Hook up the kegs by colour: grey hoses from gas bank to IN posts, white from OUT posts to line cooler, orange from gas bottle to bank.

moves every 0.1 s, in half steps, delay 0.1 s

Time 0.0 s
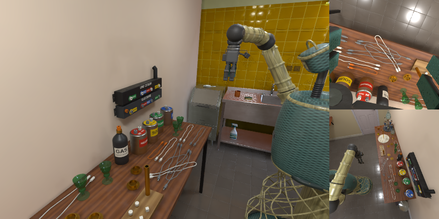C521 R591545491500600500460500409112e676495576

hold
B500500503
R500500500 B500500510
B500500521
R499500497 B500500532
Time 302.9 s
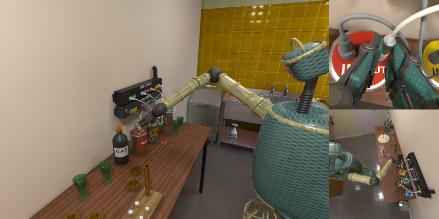C521 R460642552440567544559500581015e594553574

R491510504
R497514501e496512503
R503516499e497514505
R502516501
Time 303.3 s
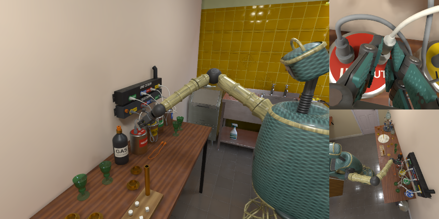C521 R458644553440566544559500581015e592555574

R500516500499500497500
R500520500
R500520500
hold
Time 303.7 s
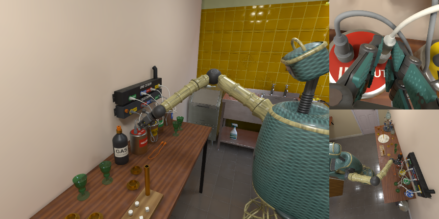C521 R458646553439566545559499581015e591556574

hold
hold
hold
R502520501497500494500
R501526503
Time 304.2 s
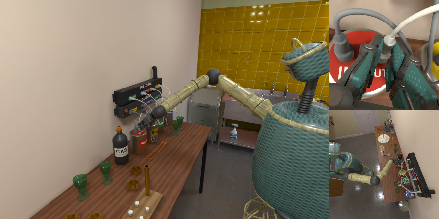C521 R458646553439566544559499581015e591556574

R501534503495500493500
R501540503496500491500
R501546503495500488500e490520502
R501552503e489524503
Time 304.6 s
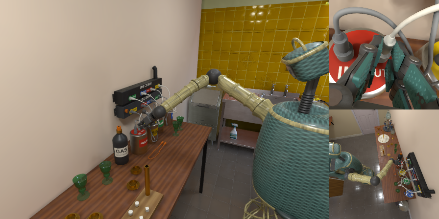C521 R458647553439566544559499581015e591557574

R500552504493500487500
hold
hold
hold
R501528503497500494500
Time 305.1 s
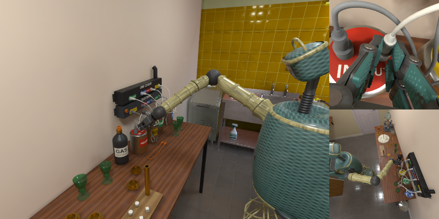C521 R458648553440567544558499581015e590558574

R501516503497500496500
R500504500498500499500
R500492500502500501500
R501490498
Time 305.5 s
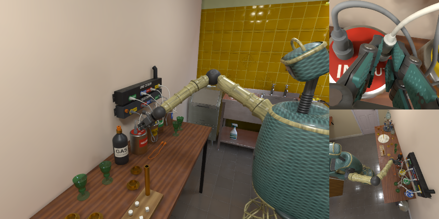C521 R458648553439566544558499581015e591557574

Re503502504
hold
R501490498501500503500
R501490498501500503514
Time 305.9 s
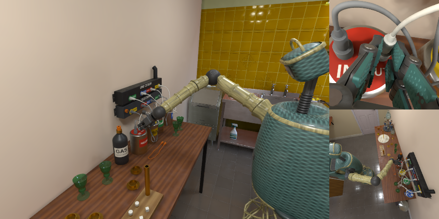C521 R458648553440567544558499581015e591557574

hold
R501492498
hold
hold
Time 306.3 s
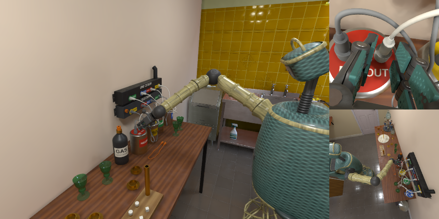C521 R459646553439566544558499581030e591557574

hold
hold
hold
hold
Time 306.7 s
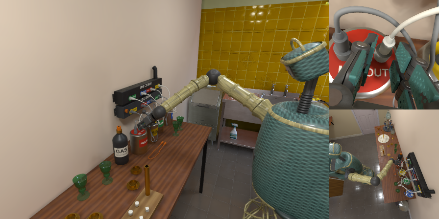C521 R458647553439566544558499581030e591557574

hold
hold
R504496497
R515484488
R530468477499504502500
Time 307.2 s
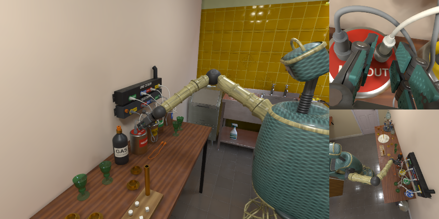C521 R459647553439566544558499581030e592557574

R544452471490518506500
R551444466478532511500e528474508
R551446468468548517500e522484509
R548456473464558522500e513490505
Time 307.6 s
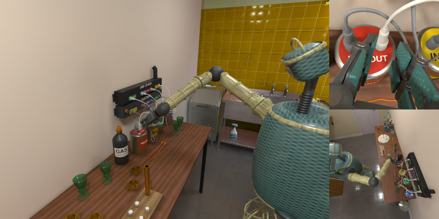C521 R467638547442567546568509573030e597551575

R541460476463564524500e507490499
R541462478465566525500e502492496
R541468481468568526500e502492496
R546476485470568527500e501496498
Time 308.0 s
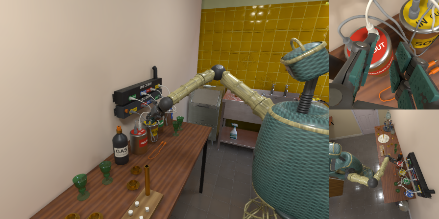C521 R477629542452571552588537531030e599549576

R550488490474568529500e503502504
R554502496475570532500e503506506
R550516503477570531500e500514509
R547528509479570532500e497520510
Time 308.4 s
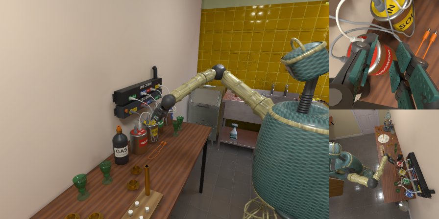C521 R488625540464573558579557477030e600548577

R541536512481570533500e494524511
R537540515485570533500e493526510
R535542516487570534500e489530508
R530544516489570535500e489530508
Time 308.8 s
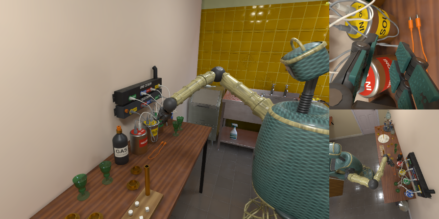C521 R497632543477575562540566436030e600553579

R528546516492570537500e486534509
R524546519495568536500e485538508
R521548520497570537500e484538505
R516548522501570537500e482530500
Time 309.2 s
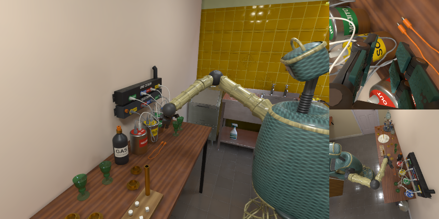C521 R503642547491575566484564425030e597561582

R511548522503570538500e477504484
R504546522505568539500e473506482
R498546521509568539500e468502475
R493548523511566540500e464504470
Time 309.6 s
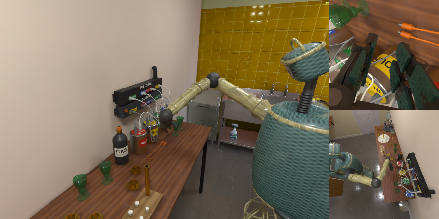C521 R506653552505574568433552448030e593564579

R484544523514566539500e465520477
R482546522514566539500e458522472
R479550523516564538500e456516464
R479550523519560537500
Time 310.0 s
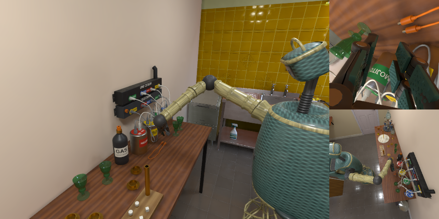C521 R503663558518571568405531494030e584568573

R482554518519552532500
R485556515518542527500
R494554508511526517500e478542491
R499546502506514510500e488540501
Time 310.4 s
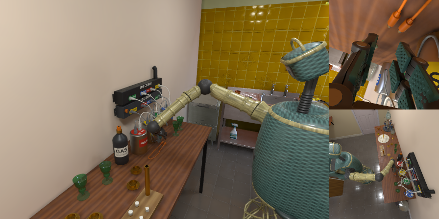C521 R499675562529567568407506535030e576575567

R500526500e496522503
R500508500e498504499
hold
hold
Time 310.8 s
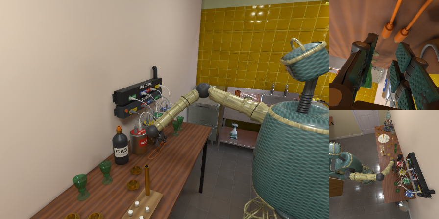C521 R499682563531567568409501541030e574580567

hold
hold
R512508515499500502506
R524514533
